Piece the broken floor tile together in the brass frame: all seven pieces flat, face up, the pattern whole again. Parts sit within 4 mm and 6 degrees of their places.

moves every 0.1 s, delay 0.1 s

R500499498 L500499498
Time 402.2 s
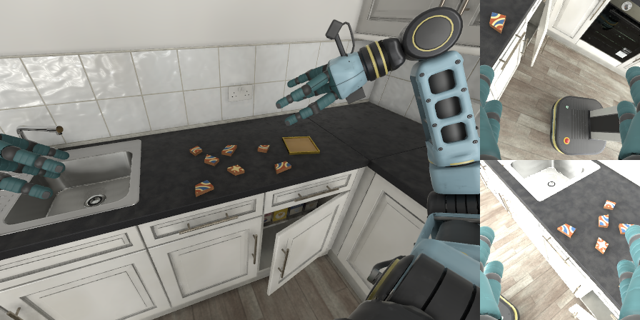C535 R527541357421555528533499595112t519434631i519566631m481566631r481434631e596574307 L425555314572563528559466427112t519566631i519434631m481434631r481566631e392549228

B502497502
B506490506
L500500500 B511480511
B517471517
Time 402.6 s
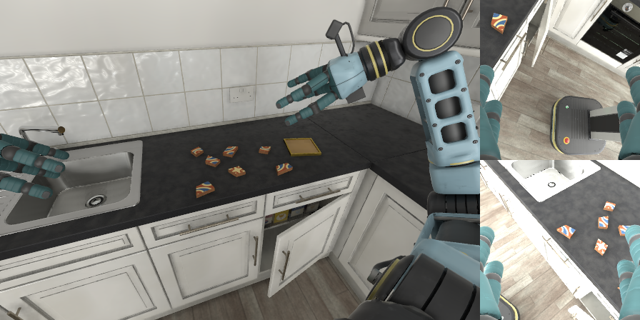C535 R527540358421555528532499595112t519434631i519566631m481566631r481434631e596574308 L425554315572563529559466427112t519566631i519434631m481434631r481566631e393549229

B522462522
B527455527
B530450530
B532447532
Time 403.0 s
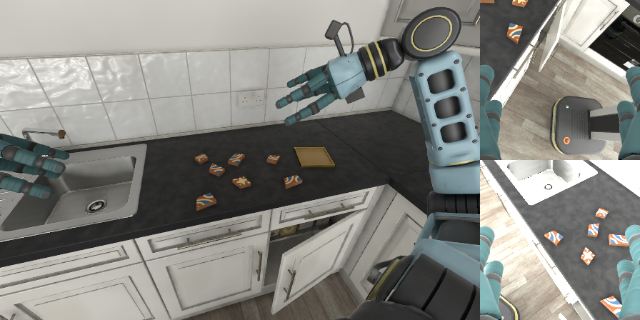C535 R528539365421555527532499595112t519434631i519566631m481566631r481434631e597573312 L426553321572563529560465428112t519566631i519434631m481434631r481566631e393548234

B534445533
B534445533
B533446532
B530449530
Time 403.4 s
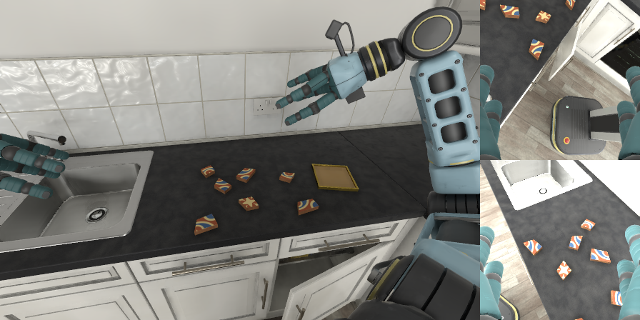C535 R527541362421555527531499595112t519434631i519566631m481566631r481434631e596574309 L426555318572563529560465428112t519566631i519434631m481434631r481566631e393549230

B527454527
B523461523
B519469519
B513478514
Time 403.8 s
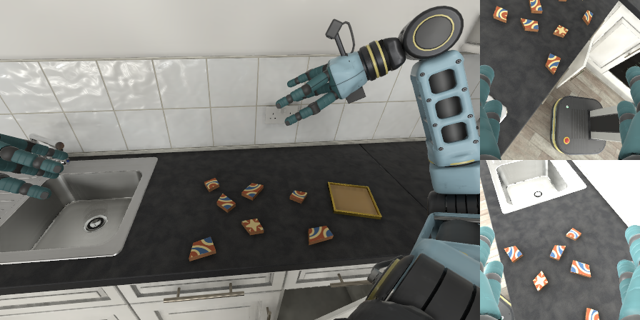C535 R526539361421555527531499595112t519434631i519566631m481566631r481434631e595572309 L424553316572563529560465428112t519566631i519434631m481434631r481566631e392547228

B507487508
hold
hold
hold
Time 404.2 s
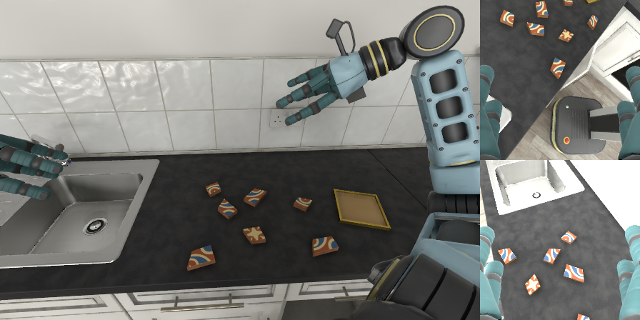C536 R530543354421555528533499594112t519434631i519566631m481566631r481434631e598576304 L428557311572563528559465427112t519566631i519434631m481434631r481566631e394551225

hold
hold
hold
hold
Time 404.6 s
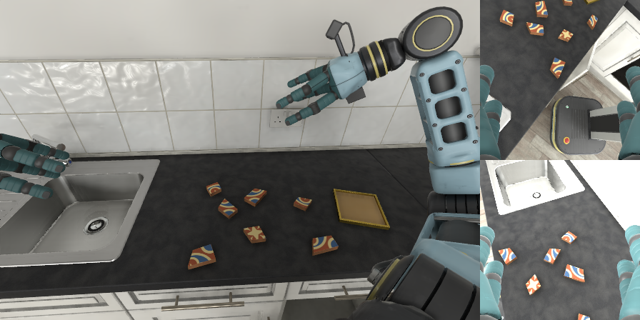C535 R529540359421555528533499594112t519434631i519566631m481566631r481434631e597573309 L426554317572563528559465427112t519566631i519434631m481434631r481566631e393548231

hold
hold
hold
hold
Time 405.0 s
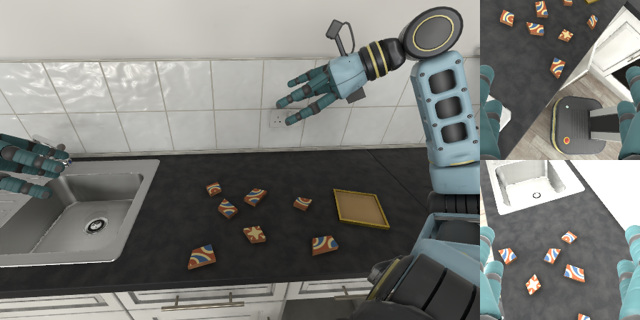C535 R529540359421555528533499594112t519434631i519566631m481566631r481434631e597573309 L426553317572563528559465427112t519566631i519434631m481434631r481566631e393548231

hold
Re495503505
Re490507509
Re485512512
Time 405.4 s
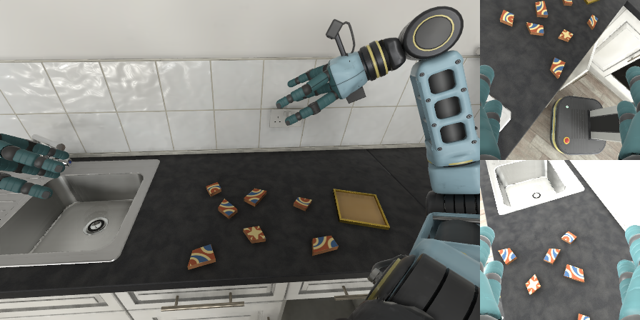C535 R529540359421555528533499594112t519434631i519566631m481566631r481434631e597573309 L426553317572563528559466427112t519566631i519434631m481434631r481566631e393548231

Re483512513
Rt500502500i500498500m500498500r500502500e481511514
R499500498500501500500t500512500i500488500m500488500r500512500
R498502498500502499500e491506506
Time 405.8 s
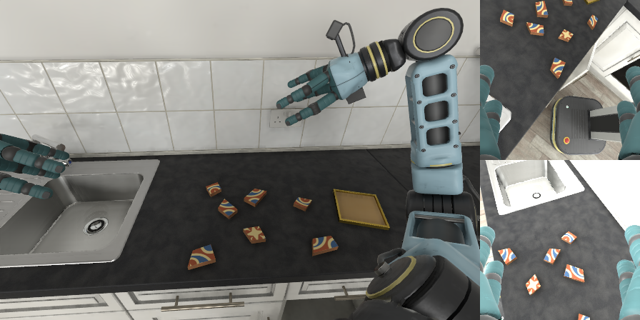C535 R529540359421554528533499594112t519436631i519565631m481565631r481435631e591577314 L426554317572563528559465427112t519566631i519434631m481434631r481566631e393548231

R494509499500507499500t500511500i500489500m500489500r500511500e493510502
R489518500499512498500t500511499i500490499m500490499r500510499
R482530501499517498500t500511500i500489500m500489500r500511500
R476541502498520497500t500504500i500494500m500494500r500506500
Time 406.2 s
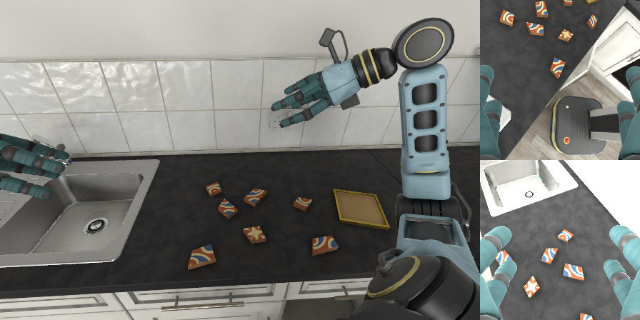C535 R526544360425556535542499591082t519452631i519550631m481550631r481450631e588581315 L426553317572563528559465427112t519566631i519434631m481434631r481566631e393548231

R472550502498522497500t500501500i500499500m500499500r500501500
R469555503498522497500t500505500i500493500m500493500r500507500
R468557503498522497500t500516499i500478499m500478499r500522499
R467557503498522498500t500501500i500499500m500499500r500501500
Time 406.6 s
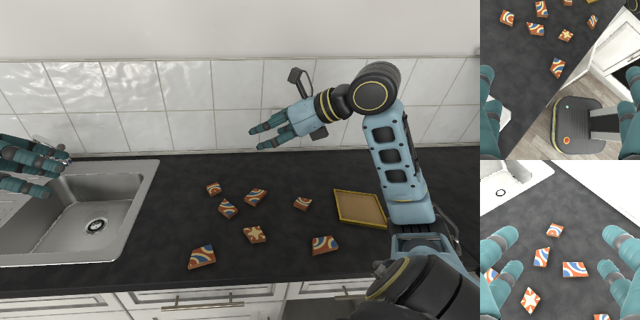C535 R517561362438560551564500577070t519457631i519543631m481543631r481457631e586591310 L426553317572563528559465427112t519566631i519434631m481434631r481566631e393548231

R467558503498522498500i500504500m500504500r500496500
R467558503498522498500
R468558503497522498500
R468559503497523498500
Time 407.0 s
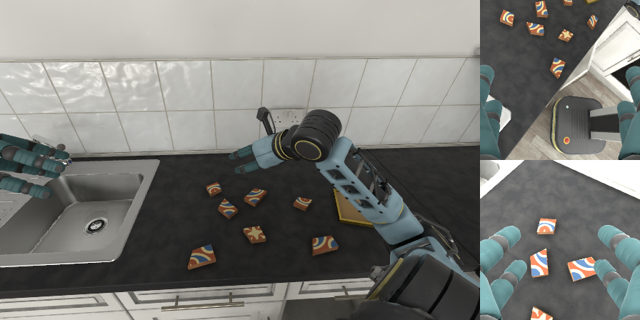C535 R506582364455563564582500557069t519457631i519542632m481542632r481458632e587595307 L426553317572563528559466427112t519566631i519434631m481434631r481566631e393548231

R469557504497523498500
R471555504497523499500
R474547503497522499500
R479538502497522499500
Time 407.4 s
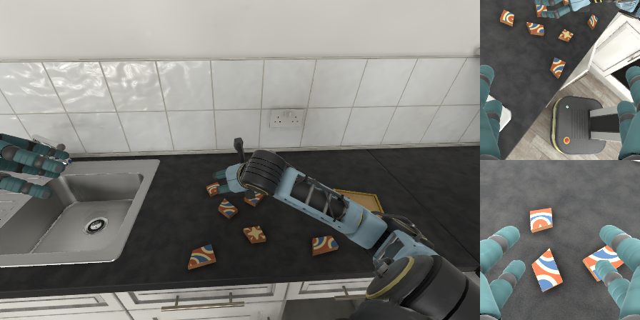C535 R496601366475566571594500533070t519457631i519543632m481543632r481457632e579597312 L426553317572563528559466427112t519566631i519434631m481434631r481566631e393548231

R485525501497522499500
R492515501496522499500
R496507500496522500500
R499503500496523500500e460511500
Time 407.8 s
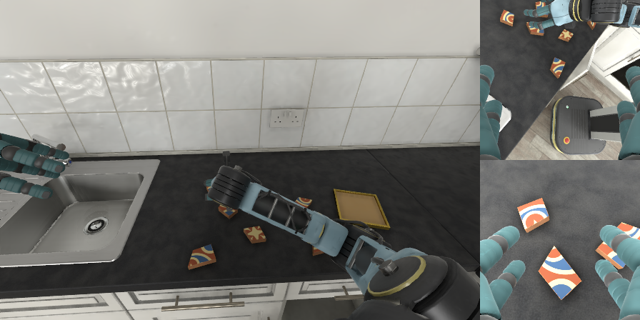C535 R492610367495569572600500507070t519457631i519543632m481543632r481457632e564605313 L426553317572563528559466427112t519566631i519434631m481434631r481566631e393548231

R500502499497523500500e459513495
R500502500497523500500e451521483
R500504500497522501500e439529466
R502506499497523501500e436526459
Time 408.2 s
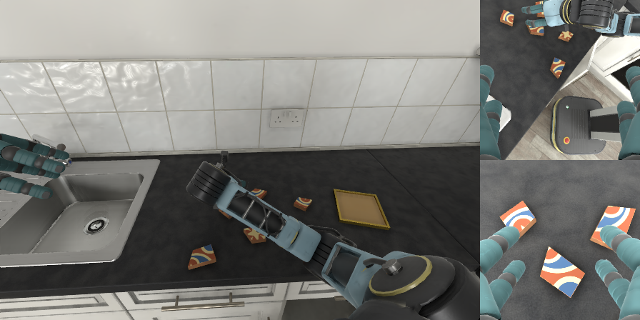C535 R492611367513572568598501480070t519457631i519543632m481543632r481457632e550609312 L427554317572563528559465427112t519566631i519434631m481434631r481566631e393548231

R503509498496523501500e440517461
R503508497497523500500e448506470
R502508498497522500500e456500477
R502507499498520501500e463496484
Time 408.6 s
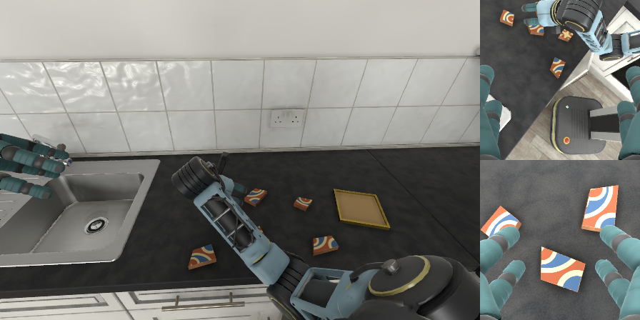C535 R493614367529576559589501455070t519457631i519543632m481543632r481457632e530616299 L427553317572563528559465427112t519566631i519434631m481434631r481566631e394548231

R501505499498516501500e472495488
R501503499499510500500e481496492
R501501499500505500500
hold
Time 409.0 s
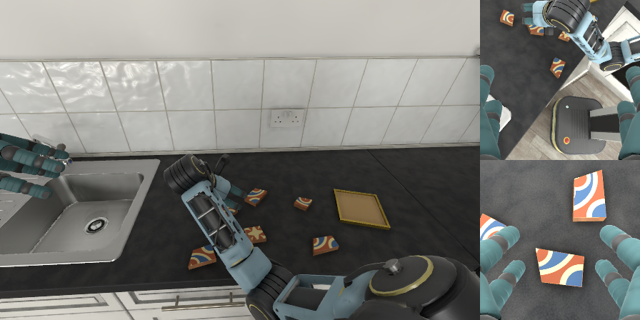C535 R493615367538577551580500440070t519457631i519543632m481543632r481457632e519615294 L427553317572563528559465427112t519566631i519434631m481434631r481566631e394548231

hold
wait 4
R502499499
hold
hold
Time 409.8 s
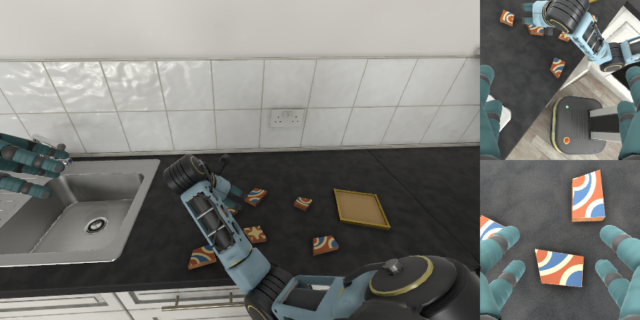C535 R494615367539577551579500439070t519457631i519543632m481543632r481457632e519615294 L427553317572563528559465427112t519566631i519434631m481434631r481566631e394548231

hold
R500504499e496500496
R500509499e495501491
R500515499e493503486
R501518499e493503484
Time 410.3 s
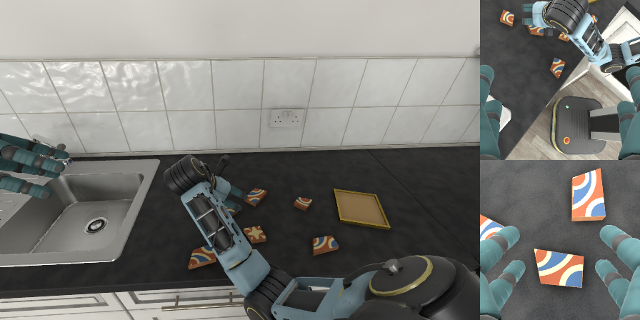C535 R493617367539577551579500439070t519457631i519543632m481543632r481457632e518615292 L427553317572563528559465427112t519566631i519434631m481434631r481566631e394548231

R501517498e493502485
R501512498500500500500e493501488
R501507499
hold
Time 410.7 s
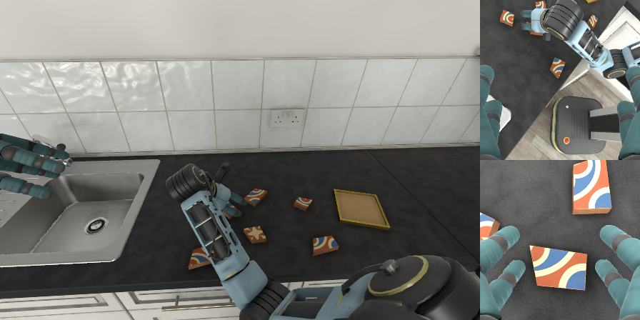C535 R494622366539577550579500439070t519457631i519543632m481543632r481457632e516616287 L427553317572563528559465427112t519566631i519434631m481434631r481566631e394548231

hold
hold
Rt500506500i500495500m500495500r500505500
Rt500512500i500489500m500489500r500511500
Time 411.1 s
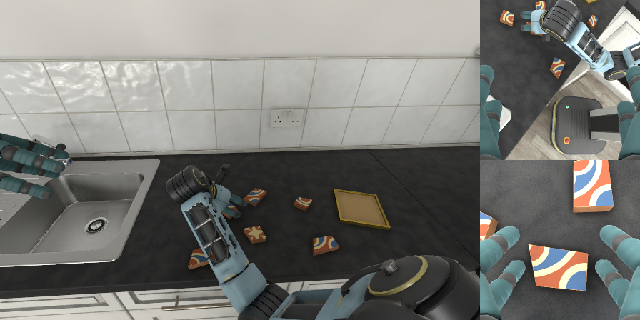C535 R494623366539577551579500439070t519457631i519543632m481543632r481457632e516616286 L427553317572563528559465427112t519566631i519434631m481434631r481566631e394548231

Rt500512500
Rt500505500i500490500m500490500r500510500
Rt500504500i500495500m500495500r500505500
Ri500497499m500497499r500503499
